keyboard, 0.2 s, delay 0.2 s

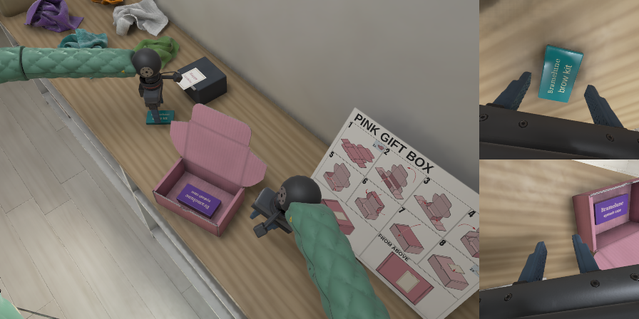R 56 890 437, -32 93 19, -80 -38 46, 40. L -282 990 908, 0 100 0, 2 0 -100, 82. Base. Camera 1037, 0 82 58, 100 0 0

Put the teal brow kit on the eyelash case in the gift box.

-
